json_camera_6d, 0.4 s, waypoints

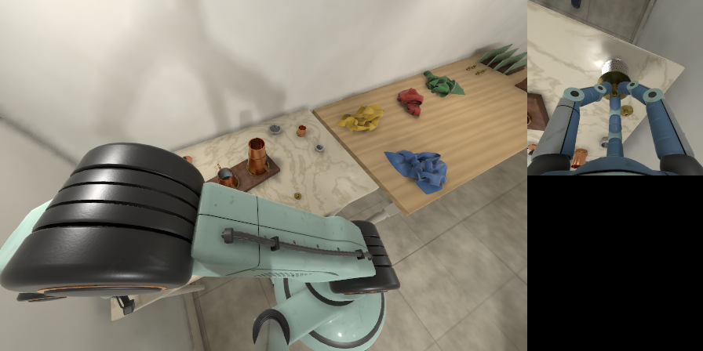R -372 310 535, 0 52 86, -96 23 -13, 10, tips 0 -14 147, 11 6 147, -11 6 147. Base. Camera 701, 0 -51 -86
{"arm": {"position": [-0.372, 0.310, 0.535], "rotation": [0.267, 0.824, -0.500, -0.964, 0.231, -0.134], "gripper": 0.010, "thumb": [0.000, -0.014, 0.147], "index": [0.011, 0.006, 0.147], "middle": [-0.011, 0.006, 0.147]}, "base": [0.000, 0.000, 0.000]}

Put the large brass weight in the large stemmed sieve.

{"arm": {"position": [-0.373, 0.322, 0.555], "rotation": [0.269, 0.823, -0.501, -0.963, 0.232, -0.136], "gripper": 0.000, "thumb": [0.000, -0.005, 0.143], "index": [0.000, -0.001, 0.141], "middle": [0.000, -0.001, 0.141]}, "base": [0.000, 0.000, 0.000]}
